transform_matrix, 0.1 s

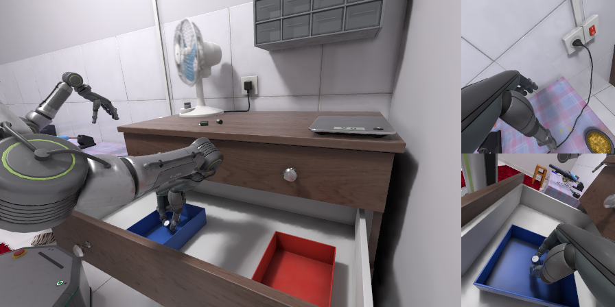R 359 -529 486, -19 3 -98, 15 99 0, 7, tips 18 39 148, 18 75 150, 8 53 77, -12 50 69, -26 49 62. L 728 265 721, 0 0 -100, -100 0 0, 114, tips 18 13 147, 25 -124 148, 5 -125 149, -15 -125 145, -33 -123 122. Camera -29 -967 864, 83 46 -30, 47 -88 -6
right matrix: -0.969 0.150 -0.195 0.359 0.147 0.989 0.031 -0.529 0.197 0.001 -0.980 0.486; gripper: 0.007; thumb: 0.018 0.039 0.148; index: 0.018 0.075 0.150; middle: 0.008 0.053 0.077; ring: -0.012 0.050 0.069; little: -0.026 0.049 0.062
left matrix: 0.000 -1.000 -0.002 0.728 -1.000 0.000 0.002 0.265 -0.002 0.002 -1.000 0.721; gripper: 0.114; thumb: 0.018 0.013 0.147; index: 0.025 -0.124 0.148; middle: 0.005 -0.125 0.149; ring: -0.015 -0.125 0.145; little: -0.033 -0.123 0.122

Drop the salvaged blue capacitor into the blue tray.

right matrix: -0.969 0.150 -0.195 0.359 0.147 0.989 0.031 -0.529 0.197 0.001 -0.980 0.487; gripper: 0.008; thumb: 0.018 0.038 0.148; index: 0.018 0.074 0.149; ring: -0.012 0.051 0.068; little: -0.025 0.049 0.062
left matrix: 0.001 -1.000 -0.001 0.728 -1.000 -0.001 0.001 0.266 -0.001 0.001 -1.000 0.721
